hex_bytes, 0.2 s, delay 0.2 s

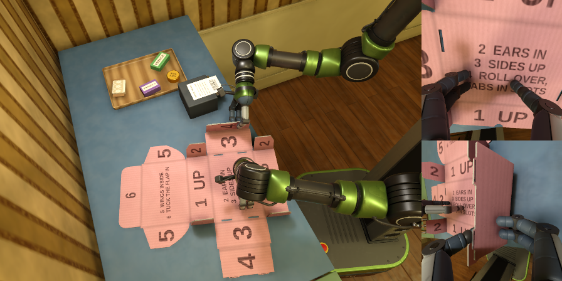R 62 854 567, -16 82 -55, -22 51 83, 16, tips 0 -16 130, 12 15 130, -12 18 131. L 72 902 364, 0 100 0, -10 0 100, 69, tips 0 41 145, 12 -46 146, -12 -44 146. Base. Camera 921, -3 86 52, 100 3 0

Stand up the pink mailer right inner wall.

81A6C28466AD7F87FDFAB8008117F280080080080081B7FB7FC8017FD80080080068B800800800800800800800800800800800800
